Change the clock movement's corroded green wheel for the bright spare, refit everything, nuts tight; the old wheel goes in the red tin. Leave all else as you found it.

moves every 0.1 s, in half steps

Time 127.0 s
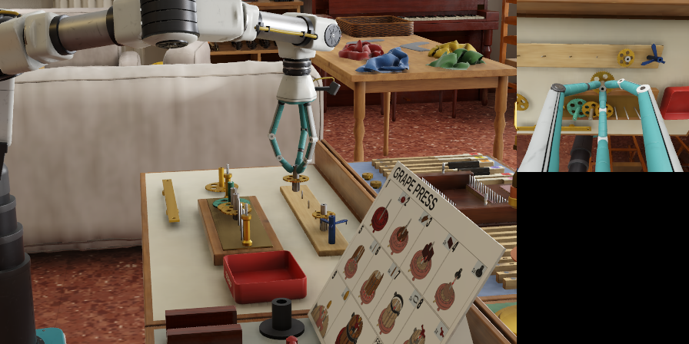C515 R522620700499600500464499407009t500489699i509505700m490505700e461532637

R565554538
R536552523
R517542511
R505528504
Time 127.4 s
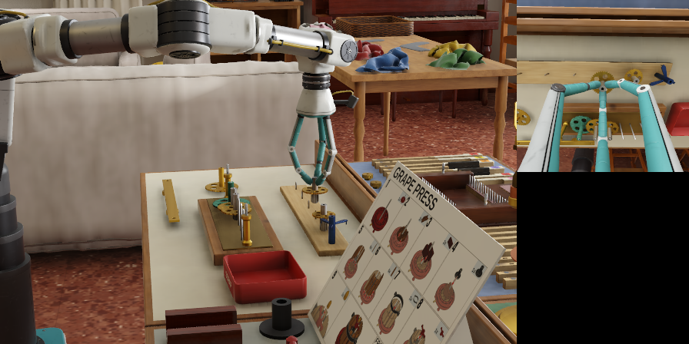C515 R530629705499600500464500407009t500489699i509505700m491505700e465538646

R499514502m509494497
hold
hold
hold
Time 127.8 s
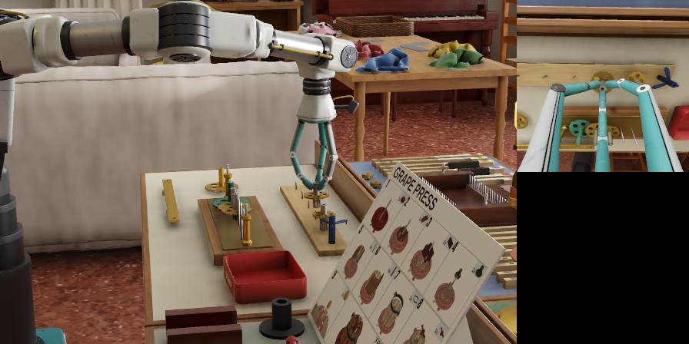C515 R531631705500600500464500407009t500489699i509505700m490505700e465539646

hold
R496498500
R494498500
R494502500
R496506500
R497508501
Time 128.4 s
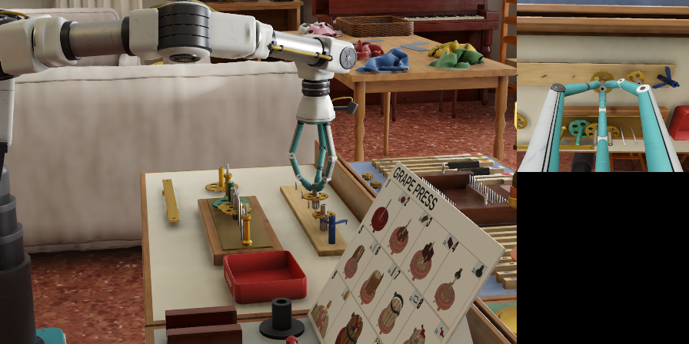C515 R530632705500600500464500407009t500489699i509505700m490505700e465540646

R497510501
R497508501
R497506501
hold
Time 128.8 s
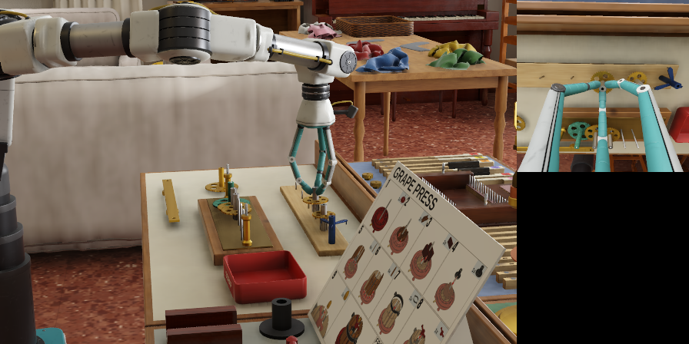C515 R530634705500600500464500407009t500489699i509505700m490505700e465541646

hold
hold
hold
R497502501
R497506501
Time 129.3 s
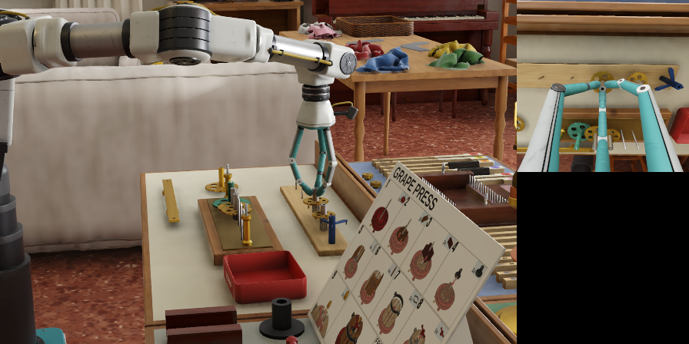C515 R530635705500600500464500407009t500489699i509505700m490505700e465541646

R499512502i491494497m510495496
R499512502
R499510502
R497506501t500505498i493495497m507496497
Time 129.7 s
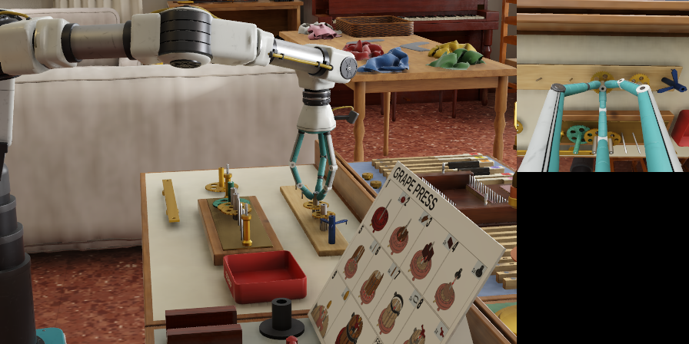C515 R531637705500600500464500407009t500489699i509505700m491505700e465542647

R497502501t500502499i497499499m502499499
Rt500499500i500501500m499500500
Rt500499500i501501500m499501500
Rt500498500i502501500m499501500
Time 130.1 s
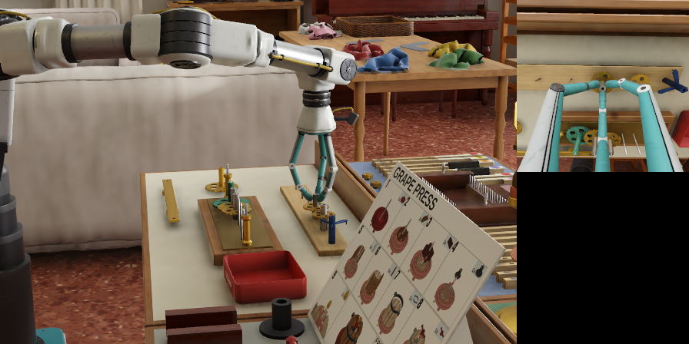C515 R531637705500600500464500407013t500487699i510507700m489506700e466543647

Rt500498500i502501500m498501500
Rt500495500i506503500m495503500
Rt500495500m495503499
Ri504502499
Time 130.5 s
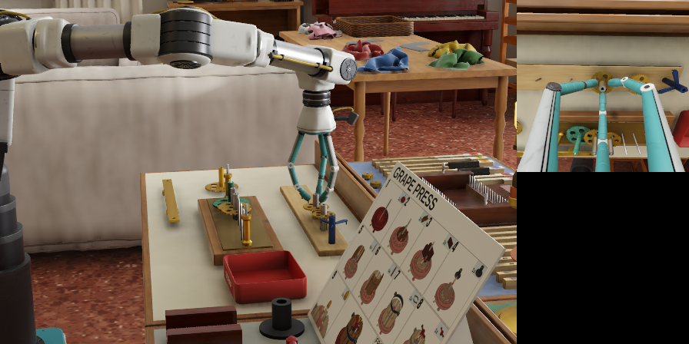C515 R531637705500600500464500407024t500481699i516510700m484509699e466543647

hold
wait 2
R497488501
R497476501
R497458501
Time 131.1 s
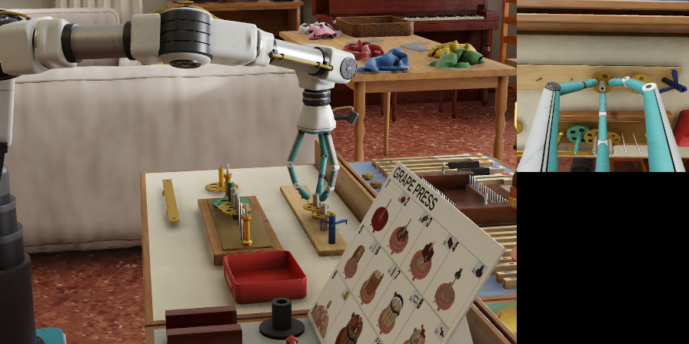C515 R531636705500600500464500407026t500481699i517510699m483509699e465542647

R492448499
R472446494
R449452487e482464457
R419460477
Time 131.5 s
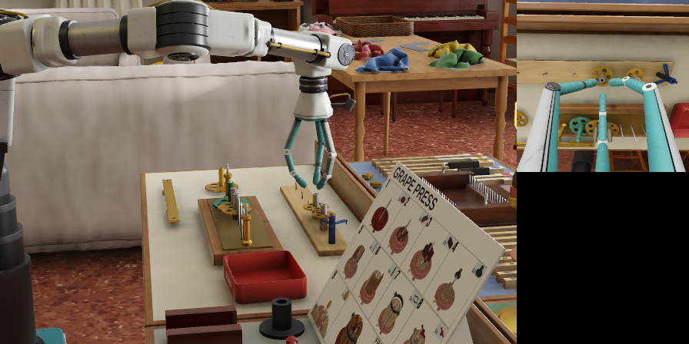C515 R528629704500600500464500407026t500481699i517510699m483509699e464538643

R391470471
R374476466
R366478463
R364478462
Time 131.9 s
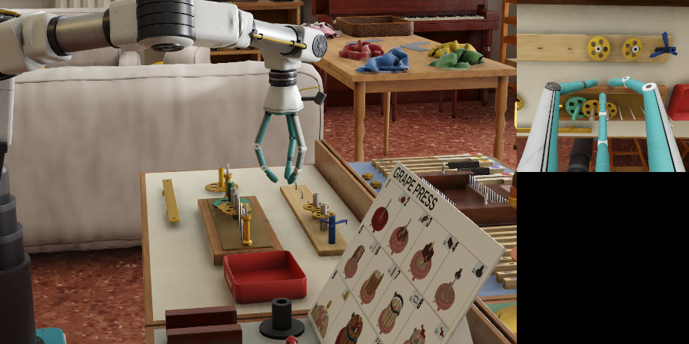C515 R510625699501600500464500407026t500481699i517510699m483509699e458532629

R366480463
R382486467
R402494475e463494445
R434506483e479498471
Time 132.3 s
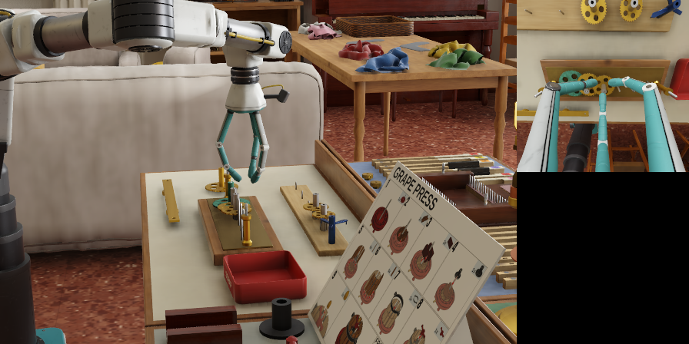C515 R492623694501600500464501407026t500481699i517510699m483509699e450531617

R461514491e488500482
R482516497e497510492
R492512499
hold
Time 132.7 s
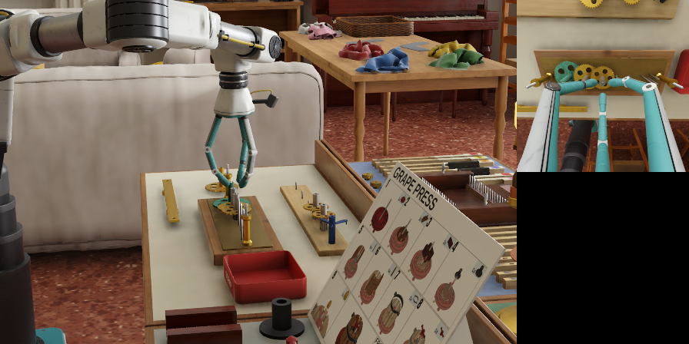C515 R487625693500600500464500407026t500481699i517510699m483509699e449531615

hold
hold
R497510501
R499522502
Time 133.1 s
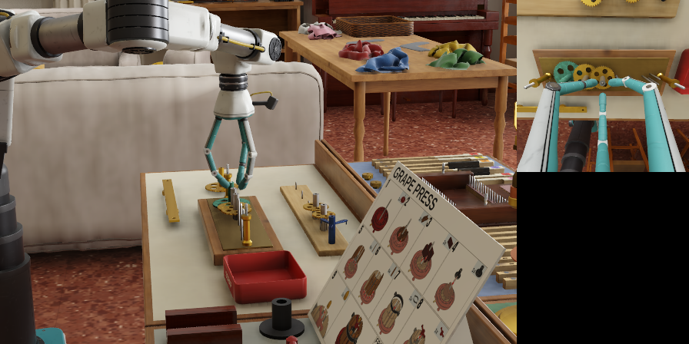C515 R487626693500600500464500407026t500481699i517510699m483509699e449532615

R499534502
R499538502
R499532502
R497522501
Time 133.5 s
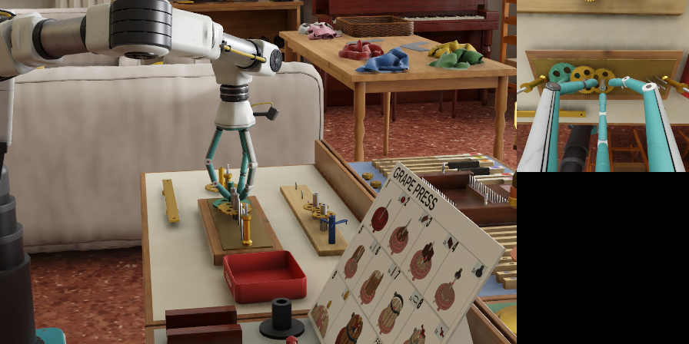C515 R487632693500600500464500407026t500481699i517510699m483509699e450534616

R497510501
hold
hold
Rt500502500i498499500m502499500
Rt500504500i496497500m504498500
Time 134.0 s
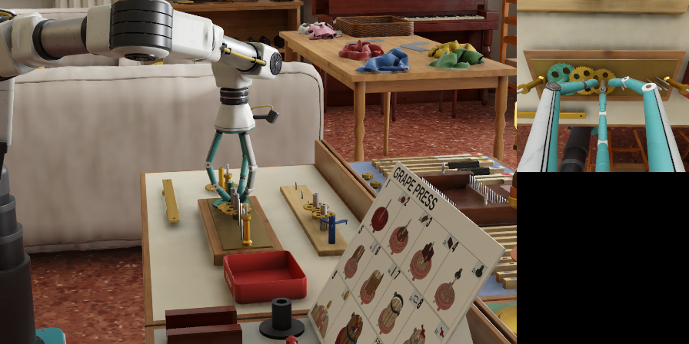C515 R487633693500600500464500407024t500482699i516509699m484509699e450535616

Rt500504500
Rt500504500i496498500m504498500
Rt500504500i496498500m504498500
Rt500504500i496498500m504498500
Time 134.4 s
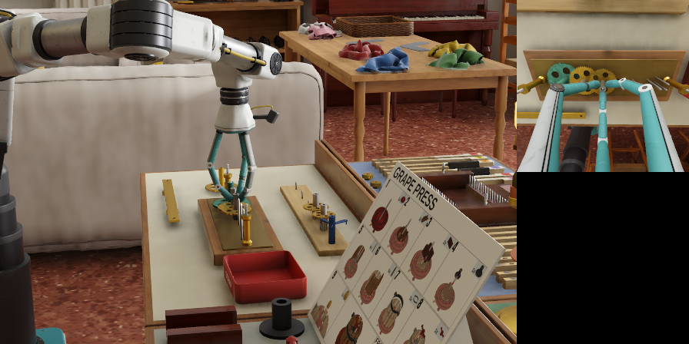C515 R487633693500600500464500407012t500488699i511506699m489506699e450535616

Rt500504500i496498500m504498500
Rt500501500i500499500m501500500
Rt500504498i495496497m506496497
Rt500507497i491494496m509494496
Ri491495497
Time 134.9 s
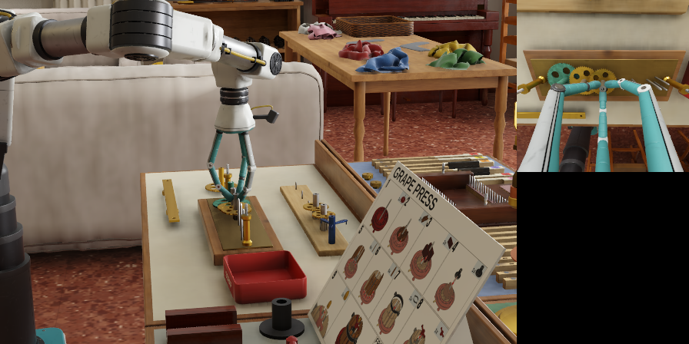C515 R487633693500600500464500407010t500489699i509505699m490506699e450535616

Ri492496497m508495497
Rt500505499i494496498m507496498
Rt500504499i495497498m505497498
hold
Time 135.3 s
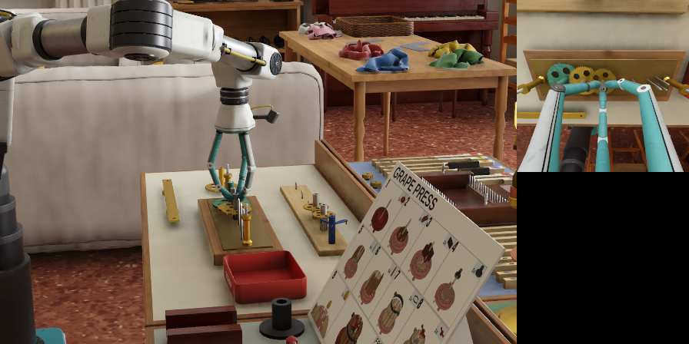C515 R487633693500600500464500407010t500489699i509506699m490506699e450535616

hold
R497486501
R497472501
R497448501
R497428501
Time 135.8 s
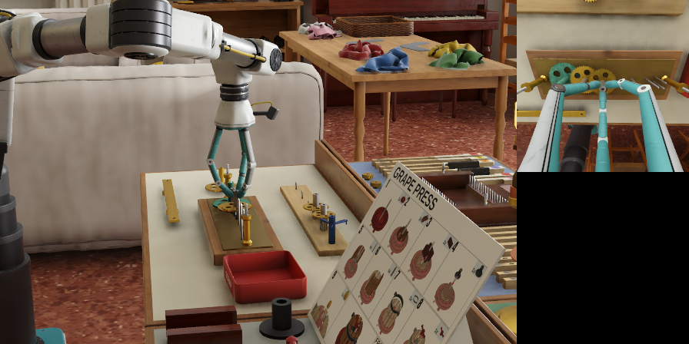C515 R487630693500600500464500407010t500489699i509506699m490506699e450534615

R497420503e490470494
R497420503
R497430503t500505498i494496497m507496497
R499442504t500506498i493495497m508495497
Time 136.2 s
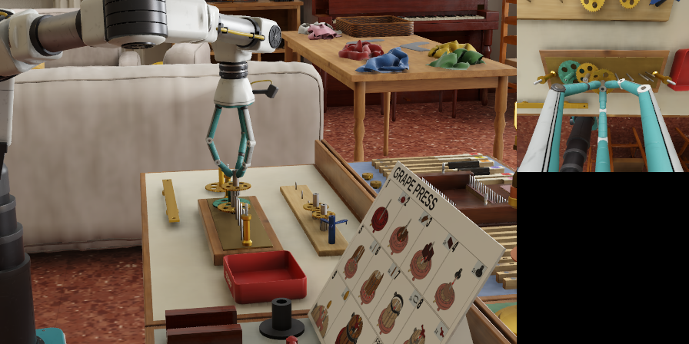C515 R487618693500600500464500407010t500489699i509506699m490506699e448529615

R511452511
R526460523
R550478543
R572498562
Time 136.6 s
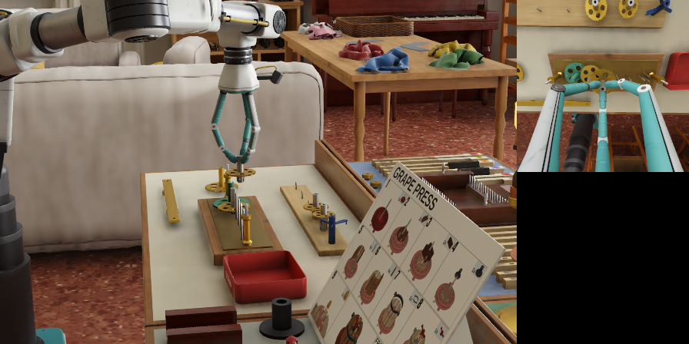C515 R491612695500600500464500407009t500489699i509506699m490506699e449527618

R592514578e557504597
R603522587e561510614
R610524592
R611526595
